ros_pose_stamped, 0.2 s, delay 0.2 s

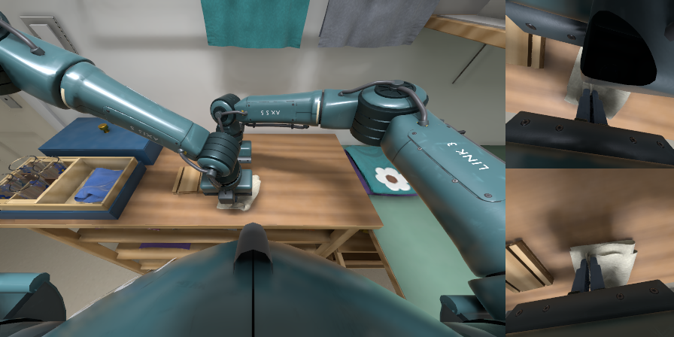R 427 59 23, -21 0 -98, 0 -100 0, 5. L 362 57 23, 21 0 -98, 0 -100 0, 3. Base. Head 0 48. Camera 108 0 426, 67 0 -74, 0 -100 0
right_pose: {position: {x: 0.4270, y: 0.0594, z: 0.0227}, orientation: {x: 0.994, y: -0.001, z: -0.106, w: 0.002}}
right_gripper: {position: 0.0048}
left_pose: {position: {x: 0.3618, y: 0.0572, z: 0.0233}, orientation: {x: 0.995, y: 0.000, z: 0.104, w: 0.001}}
left_gripper: {position: 0.0025}
base: {forward: 0.0000, left: 0.0000, turn_left: 0.000}
head: {pan: 0.002, tilt: 0.839}

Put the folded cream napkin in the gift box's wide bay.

right_pose: {position: {x: 0.4280, y: 0.0695, z: 0.0230}, orientation: {x: 0.994, y: 0.000, z: -0.106, w: -0.009}}
right_gripper: {position: 0.0278}
left_pose: {position: {x: 0.3616, y: 0.0692, z: 0.0218}, orientation: {x: 0.994, y: -0.001, z: 0.108, w: -0.005}}
left_gripper: {position: 0.0255}
base: {forward: 0.0000, left: 0.0001, turn_left: 0.000}
